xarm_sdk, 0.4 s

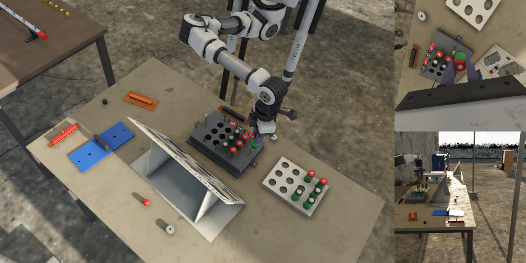R 704 144 993, 1 0 -100, 87 50 1, 25. Base. Camera 1340 180 1839, -54 -22 -81, -42 91 3
arm.set_servo_cartesian([703.9, 144.1, 993.2, 179.5, 0.2, 120.1])
arm.set_gripper_position(191)
base.move(0.0, 0.0, 0.0)

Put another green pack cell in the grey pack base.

arm.set_servo_cartesian([694.6, 42.6, 976.0, 180.2, 0.0, 120.1])
arm.set_gripper_position(0)
